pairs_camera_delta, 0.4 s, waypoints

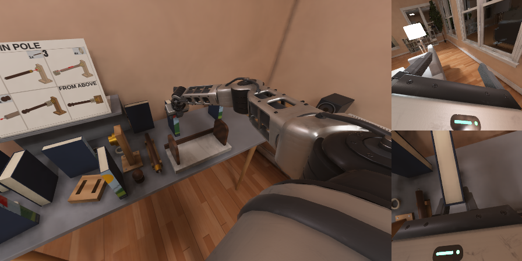R -118 -81 770, -26 32 91, 88 -30 36, 31. L -561 411 -158, -99 13 -5, -8 -25 96, 110. Base. Head -40 40. Camera 1356, 0 -76 -64

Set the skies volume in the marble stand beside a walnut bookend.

R: position x=+24 y=-24 z=-41 rotation rx=+0.1 ry=+0.0 rz=+0.1 grip=-31 | L: position x=+0 y=+0 z=+0 | base forward=+0 left=+0 turn_left=+0.0
